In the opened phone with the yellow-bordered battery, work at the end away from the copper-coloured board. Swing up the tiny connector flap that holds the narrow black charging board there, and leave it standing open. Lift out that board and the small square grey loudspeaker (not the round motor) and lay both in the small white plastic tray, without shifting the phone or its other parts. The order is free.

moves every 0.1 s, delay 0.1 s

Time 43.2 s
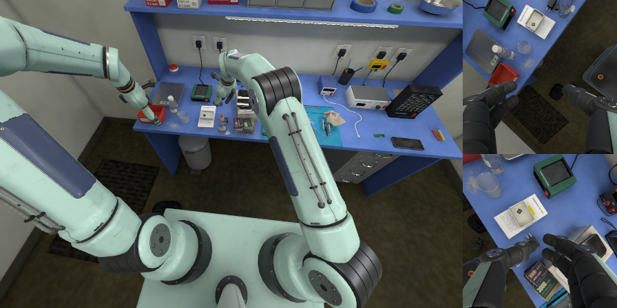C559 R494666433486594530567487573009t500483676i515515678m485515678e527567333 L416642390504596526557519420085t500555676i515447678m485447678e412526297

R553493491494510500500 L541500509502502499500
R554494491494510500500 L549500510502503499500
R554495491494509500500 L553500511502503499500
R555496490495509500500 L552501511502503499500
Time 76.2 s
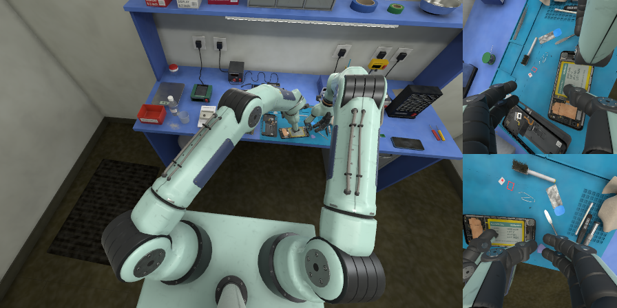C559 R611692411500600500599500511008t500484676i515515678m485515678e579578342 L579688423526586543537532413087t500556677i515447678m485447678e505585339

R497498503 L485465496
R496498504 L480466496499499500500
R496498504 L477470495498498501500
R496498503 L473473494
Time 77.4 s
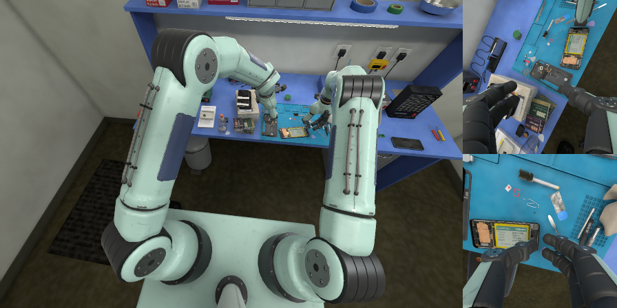C559 R608691414499600500599501511008t500484676i515515678m485515678e578578342 L542660415522588541540530414085t500555677i515447678m485447678e480549331

hold
hold
hold
hold
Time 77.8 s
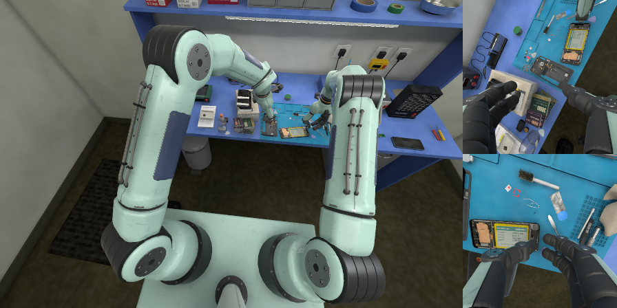C559 R608691414499600500599501511008t500484676i515515678m485515678e578578342 L539659415521589541541530414085t500555677i515447678m485447678e476547331

Rt500496502i500504502m500504502
Rt500478507i500522506m500522506
Rt500453507i500545507m500542506
Rt500437501i500556502m500562500
Rt500447495i500553495m500555495
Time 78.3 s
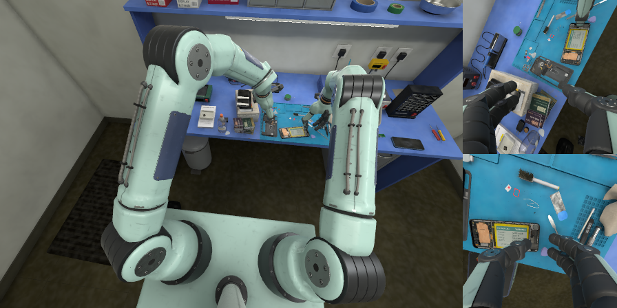C559 R608691414499600500599501511068t500453684i515544685m485543685e578578342 L540659415521589541541530414085t500555677i515447678m485447678e477548331

Rt500469493i500536493m500538493
Rt500484494i500520494m500517495
hold
hold
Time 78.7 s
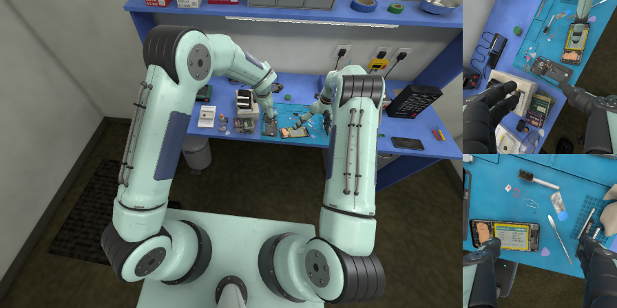C559 R608691414499600500599501511152t500411678i515587679m485589679e578578342 L540659415521589541541530414085t500555677i515447678m485447678e477548331

Rt500503500i500498500m500497500 L489493499499499500500
R499500500t500508500i500493500m500493500 L476486498
Rt500510500i500490500m500491500 L463479497498498501500
R498500499500500499500t500511500i500490500m500490500 L456476495497498502500
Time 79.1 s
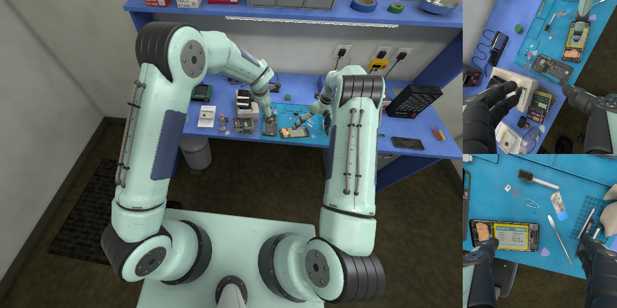C559 R608691413499600500599501511152t500411677i515587679m485586679e578578342 L535657414521589540541529414085t500555677i515447678m485447678e473545330

Rt500510500i500490500m500490500 L453475494497498502500
R498500500t500508500i500490500m500489500 L452477494497497501500
Rt500506500i500489500m500490500 L451481494497497501500
R499500500t500505500i500489500m500490500 L451485494497498502500
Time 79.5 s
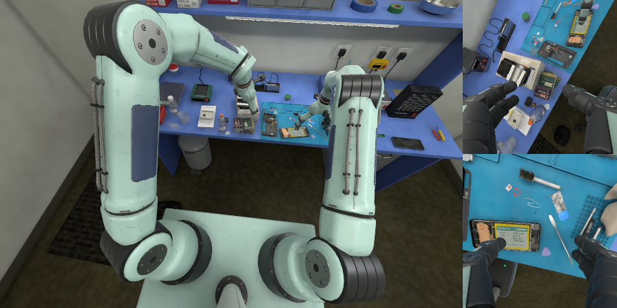C559 R608691414500600500599500511124t500425677i515572678m485572679e577578342 L514646412517591537544527414085t500555677i515447678m485447678e455535324

R499501500t500506500i500489500m500490500 L451490493497498502500
Rt500507500i500489500m500490500 L452494492497497502500
R498500500t500508500i500489500m500490500 L452497492497497502500
Rt500508500i500489500m500489500 L451499492
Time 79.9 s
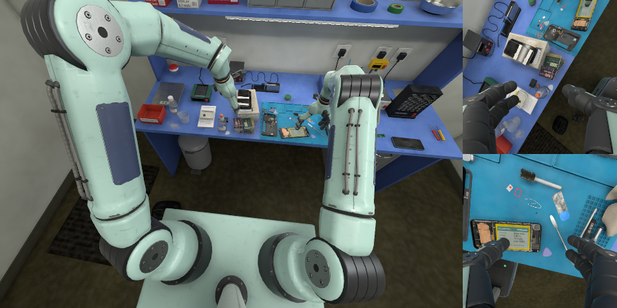C559 R607691413500600500599500511104t500432677i515559678m485560679e577578342 L493642408514593534547525415085t500555677i515447678m485447678e443531318

Rt500508500i500489499m500489500 L450500491498498501500
Rt500509499i500488493m500489496 L450500490498497501500
R500500500t500509500i500488489m500489491 L451500490497497501500
Rt500509500i500489485m500489487 L451500490497497501500
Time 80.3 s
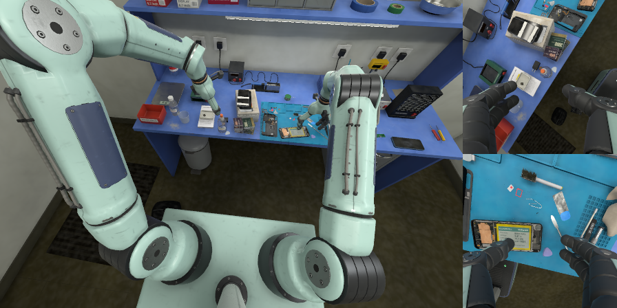C559 R607691413500600500599500511080t500443677i515544675m485546677e577578342 L472642404512594533549523416085t500555677i515447678m485447678e432529313

Rt500509498i500490487m500490485 L450500490498497502500
Rt500510493i500490492m500490490 L449500490498497502500
Rt500511488i500490497m500490495 L450500489498498501500
Rt500511485i500490500m500490499 L450500488497498501500
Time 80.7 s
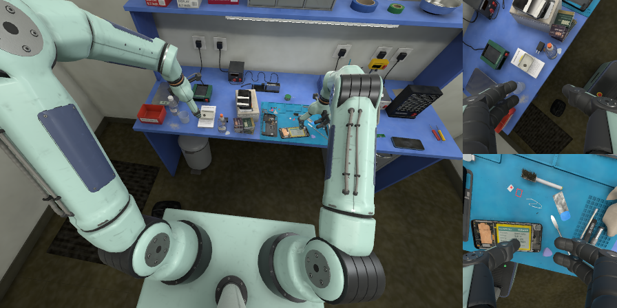C559 R607691413500600500599500511057t500453674i515532661m485534662e577578342 L454642400509595530552522417085t500555677i515447678m485447678e425527308

Rt500510488i500489500m500490499 L449500488497497501500
Rt500509493i500489500m500489499 L449500488498497501500
Rt500507498i500495500m500495500 L448500488498497501500
Rt500506500i500496500m500495500 L450500488498498501500
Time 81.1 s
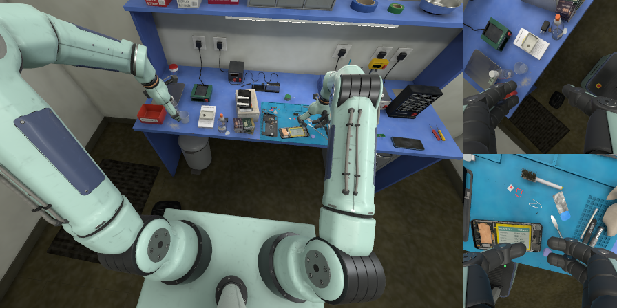C559 R607691413500600500599500511029t500468658i515518660m485521660e577578342 L430642394507596527555519418085t500555677i515447678m485447678e415527300

Rt500505500i500498500m500496500 L460500490498498501500
Rt500506500 L472500492
R500500500499501500500t500506500 L486499496499499501500
Rt500506500 L495500499
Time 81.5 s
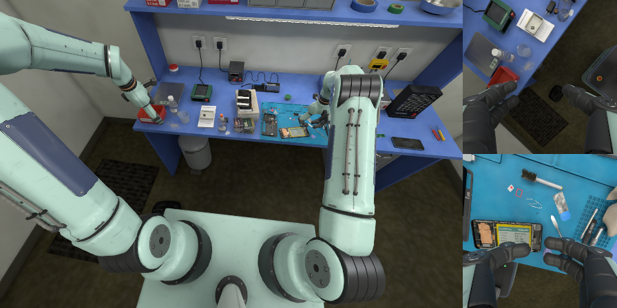C559 R607691413500600500599500511020t500473659i515516660m485517660e577578342 L415642390506596526556518419085t500555677i515447678m485447678e412527298

R500500500500500500500t500506500
Rt500505500
Rt500501499i500499499m500499499
Rt500502498i500497499m500497499
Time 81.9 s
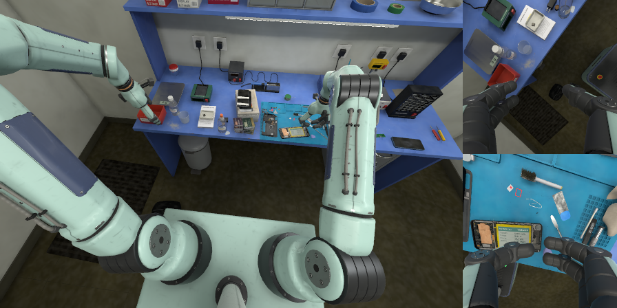C559 R607691413500600500599500510012t500481659i515516660m485516660e577578342 L414642390505597525557518420085t500555677i515447678m485447678e412527298

Rt500500499i500499500m500501500
Rt500502500i500499500m500499500
Ri500501501m500501501
Rt500501501
hold
Ri500501500
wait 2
R500502500
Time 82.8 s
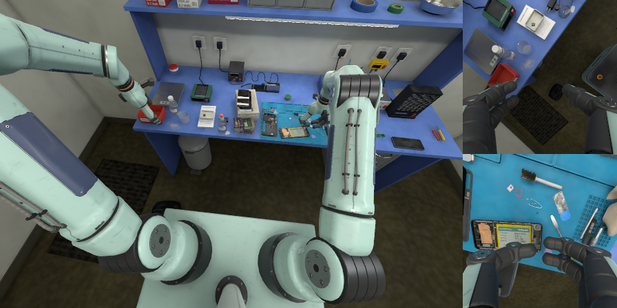C559 R607691413500600500599500510010t500483659i515515660m485515660e577578342 L414642390505597525557518420085t500555677i515447678m485447678e412527298

R500503500
R500504500
R500504500
R500504500
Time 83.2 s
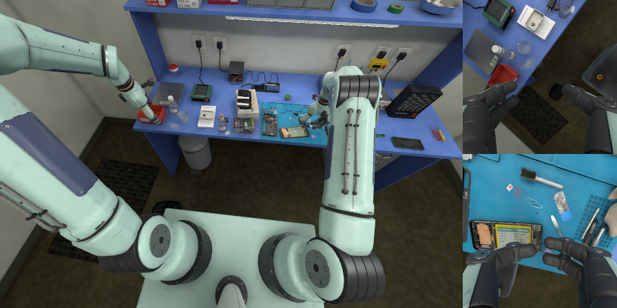C559 R607692413500600500599500510010t500483659i515515660m485515660e577579342 L414642390505597525557518420085t500555677i515447678m485447678e412527298

R500503500
R500503500
R500504499
R500504499
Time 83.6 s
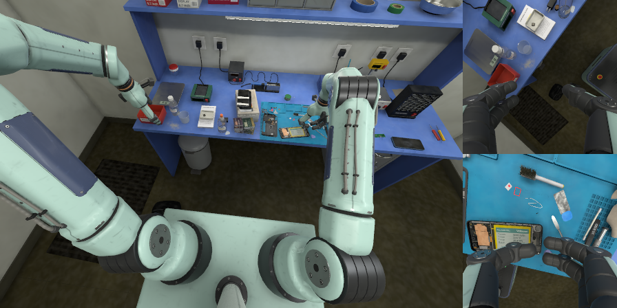C559 R607694413500600500599500510010t500483659i515515660m485515660e577580343 L414642390505597525557518420085t500555677i515447678m485447678e412527298

R500503500
R500502500
hold
hold
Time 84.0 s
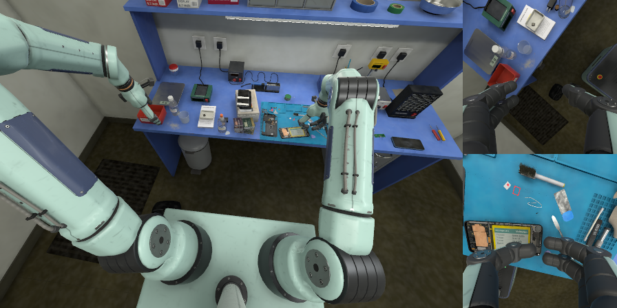C559 R607695413500600500599500510010t500483659i515515660m485515660e577580343 L414642390505597525557518420085t500555677i515447678m485447678e412527298

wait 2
R500505500
R500511501
R500513501
R500510500
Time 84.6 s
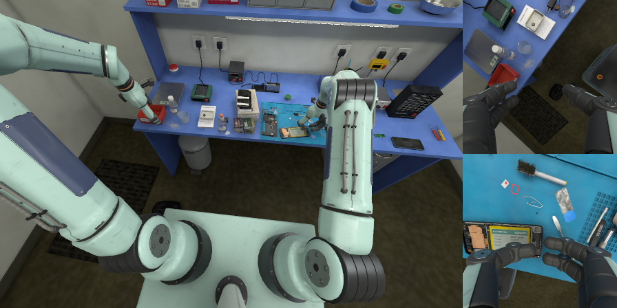C559 R607698413500600500599500510010t500483659i515515660m485515660e577582343 L414642390505597525557518420085t500555677i515447678m485447678e412527298

R500506500
R500505500
R500504500
hold
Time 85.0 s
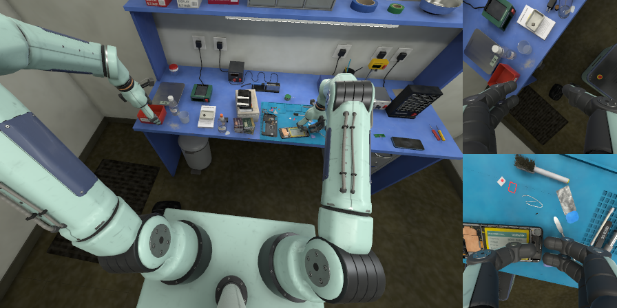C559 R607701413500600500599500510010t500483659i515515660m485515660e577584344 L414642390505597525557518420085t500555677i515447678m485447678e412527298

hold
R500500500t500502500i500498500m500498500
Rt500505500i500495500m500495500
Rt500505500i500495500
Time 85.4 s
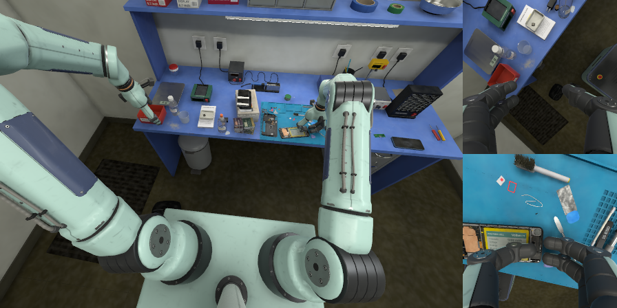C559 R607701413500600500599500510008t500484658i515515660m485515660e577584344 L414642390505597525557518420085t500555677i515447678m485447678e412527298

Rt500504500i500495500m500495500
Rt500504500i500495500m500495500
Rt500504500i500496500
Rt500499500i500499500m500499500
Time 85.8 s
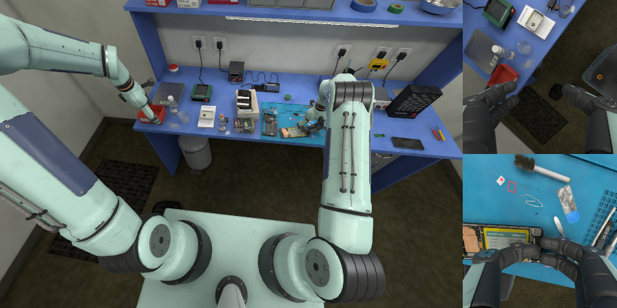C559 R607701413500600500599500510000t500489659i515509660m485509660e577584344 L414642390505597525557518420085t500555677i515447678m485447678e412527298

Rt500501499i500498499m500498499
Rt500502498
Rt500503498i500497498m500497498
hold
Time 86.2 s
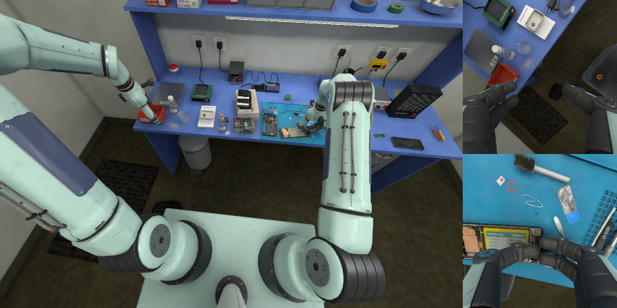C559 R607701413500600500599500510000t500489658i515508660m485508660e577584344 L414642390505597525557518420085t500555677i515447678m485447678e412527298

hold
R500499500m500497499
R500498500i500497499
R500496500
